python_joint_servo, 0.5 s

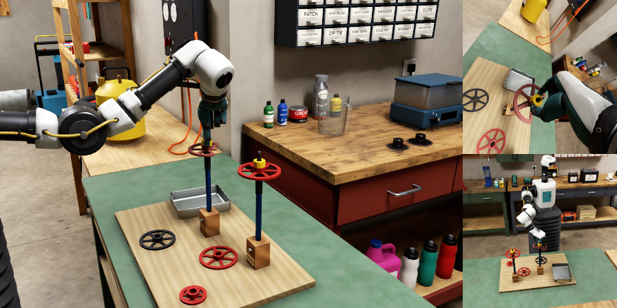R joints 74 11 51 40 -106 -56, 657 -240 300, 0 0 -100, 45 89 0, 15, tips 18 26 124, 15 66 125, 6 45 63, -10 43 56, -22 42 51. Torso joints 332. Base. Camera 129 -1136 650, 52 78 -35, 83 -56 -1
arm.servo_j([1.298, 0.192, 0.887, 0.705, -1.845, -0.984])
arm.gripper.move(0.015)
arm.move_thumb(0.018, 0.026, 0.124)
arm.move_index(0.015, 0.066, 0.125)
arm.move_middle(0.006, 0.045, 0.063)
arm.move_ring(-0.010, 0.043, 0.056)
arm.move_little(-0.022, 0.042, 0.051)
torso.move(0.332)
base.move(0.000, 0.000, 0.000)

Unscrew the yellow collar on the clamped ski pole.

arm.servo_j([1.062, 0.106, 1.337, 0.307, -1.740, -0.271])
arm.gripper.move(0.019)
arm.move_thumb(0.016, 0.023, 0.124)
arm.move_index(0.014, 0.070, 0.125)
arm.move_middle(0.006, 0.045, 0.069)
arm.move_ring(-0.010, 0.041, 0.062)
arm.move_little(-0.021, 0.040, 0.056)
